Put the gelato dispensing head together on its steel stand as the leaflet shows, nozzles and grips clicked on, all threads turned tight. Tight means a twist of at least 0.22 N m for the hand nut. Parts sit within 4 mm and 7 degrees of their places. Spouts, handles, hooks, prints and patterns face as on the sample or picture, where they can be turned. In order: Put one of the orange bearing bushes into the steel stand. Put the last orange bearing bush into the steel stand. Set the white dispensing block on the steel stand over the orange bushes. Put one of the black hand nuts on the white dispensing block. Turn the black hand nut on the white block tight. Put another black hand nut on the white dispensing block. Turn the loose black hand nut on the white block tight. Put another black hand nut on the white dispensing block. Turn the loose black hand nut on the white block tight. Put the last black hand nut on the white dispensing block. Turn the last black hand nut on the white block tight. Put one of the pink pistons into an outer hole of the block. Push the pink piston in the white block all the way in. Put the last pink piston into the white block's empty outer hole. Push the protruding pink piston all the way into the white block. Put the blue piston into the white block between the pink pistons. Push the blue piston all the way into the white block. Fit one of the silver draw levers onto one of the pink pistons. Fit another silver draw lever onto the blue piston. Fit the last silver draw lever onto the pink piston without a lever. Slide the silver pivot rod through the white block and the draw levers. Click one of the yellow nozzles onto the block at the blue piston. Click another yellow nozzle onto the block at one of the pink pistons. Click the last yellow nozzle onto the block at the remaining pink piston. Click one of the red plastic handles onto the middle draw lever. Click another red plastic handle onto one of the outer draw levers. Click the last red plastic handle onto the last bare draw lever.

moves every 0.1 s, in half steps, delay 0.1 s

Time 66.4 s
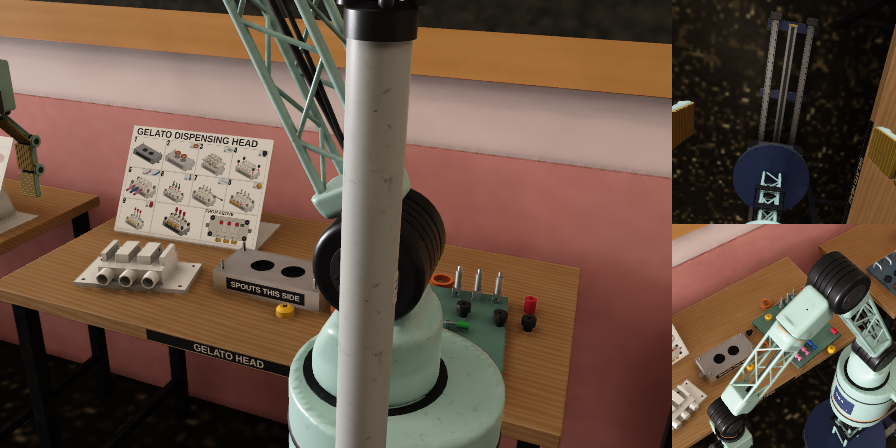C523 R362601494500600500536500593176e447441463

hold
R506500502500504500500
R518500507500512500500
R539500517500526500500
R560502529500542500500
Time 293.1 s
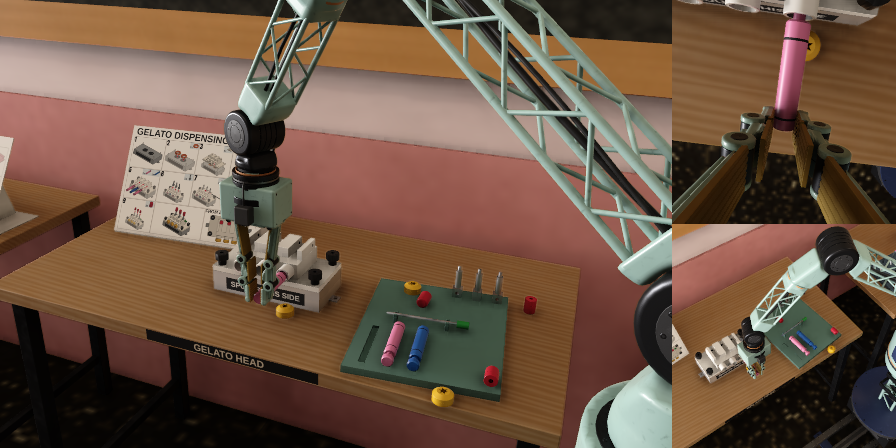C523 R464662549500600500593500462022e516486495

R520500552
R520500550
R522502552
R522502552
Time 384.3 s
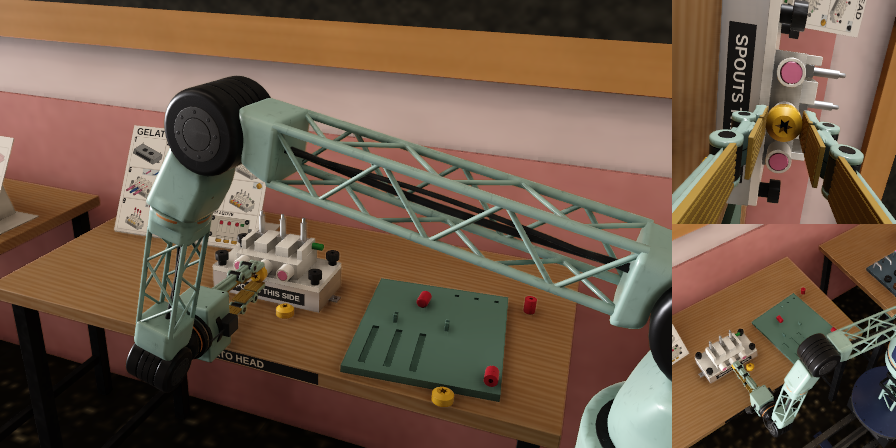C523 R458667570538500592500400500038e461556474

R503498508
R505498512
R507498517
R506498521
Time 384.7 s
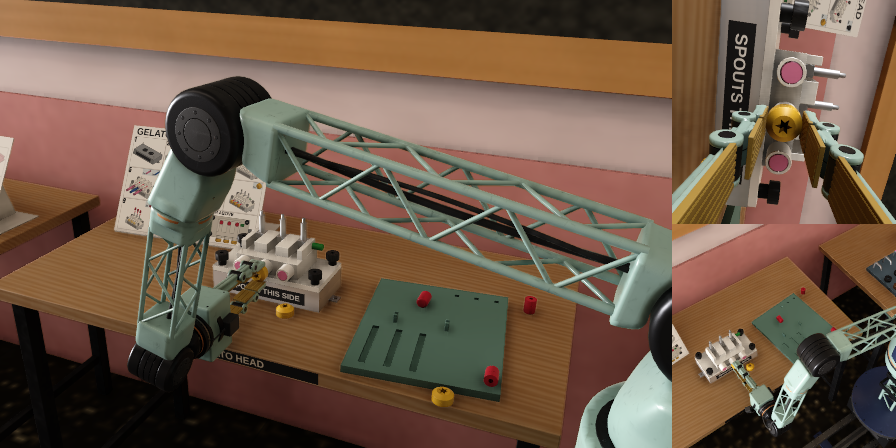C523 R458667570538499592500400499038e461556474

R508498525
R510498529
R512498531
hold
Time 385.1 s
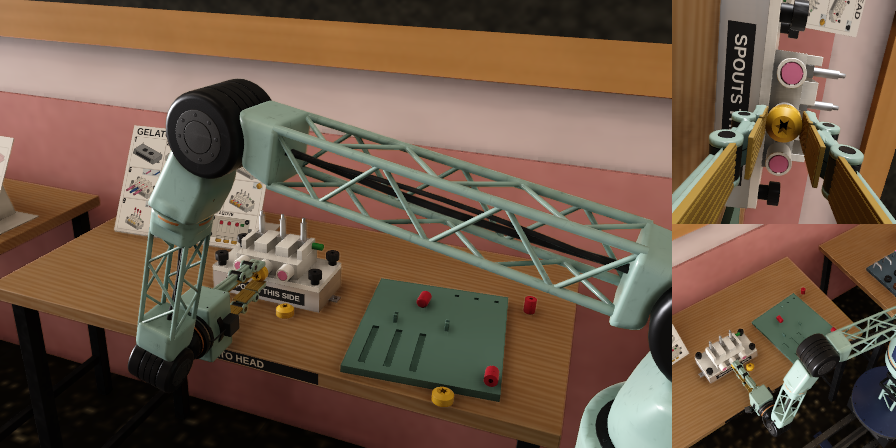C523 R458667571538499593499400499038e461557475

hold
R514498531
R515498535
R517498539
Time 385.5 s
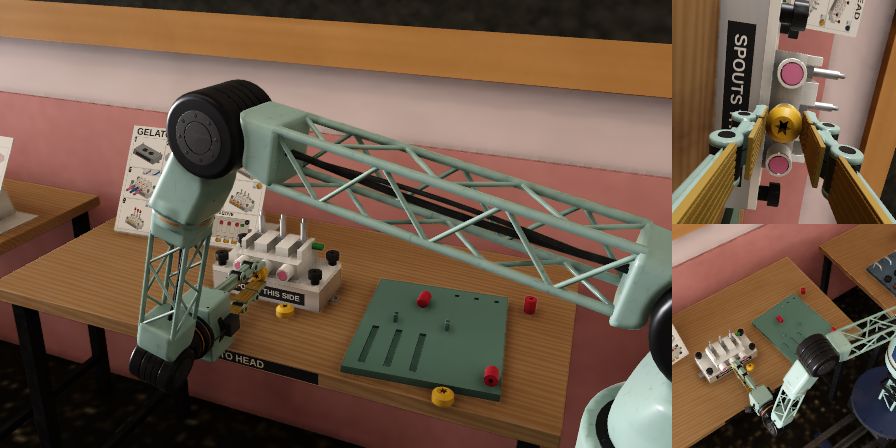C523 R458668571538498593499400498038e461558475

R517496541
hold
R517496539
hold
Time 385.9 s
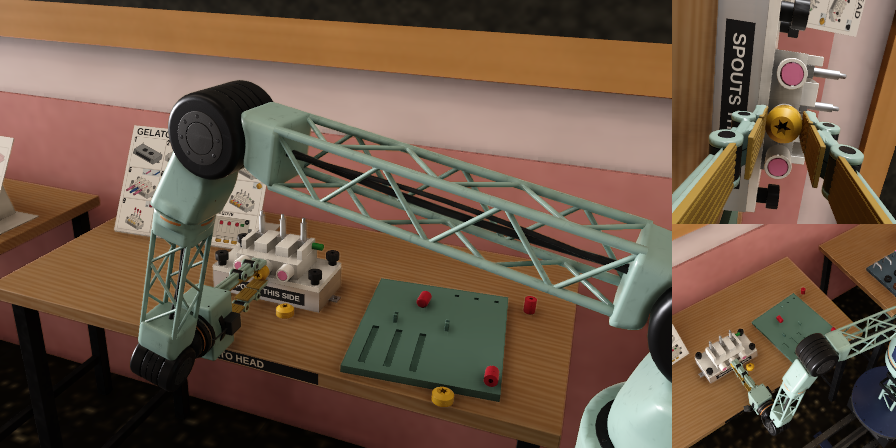C523 R459667574538499593499400499038e463557477

hold
R509500519
R505500510
R504500504
